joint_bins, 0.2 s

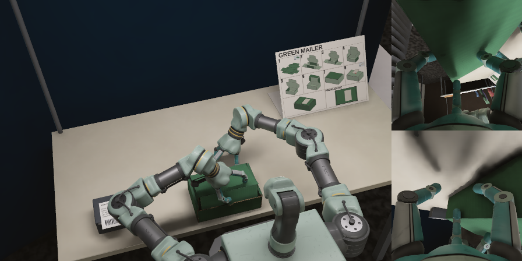R joints 88 15 -99 53 -78 89 4, 593 -15 50, -21 51 -83, -98 -7 20, 69, tips 0 -42 147, 36 23 147, -37 21 146. L joints 77 28 -67 118 -125 95 79, 437 -15 126, 9 -50 -86, 94 33 -9, 83, tips 0 51 147, 42 -25 147, -42 -24 147. Torso joints 257. Base. Camera -507 337 1409, 69 -17 -70, -28 -96 -4

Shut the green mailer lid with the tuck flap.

128 128 128 128 128 128 128 123 128 128 128 128 127 128 128 128 128 141 116 115 112 137 147 120 147 128 131 128 130 127 128 126 127 128 128 128 128 128
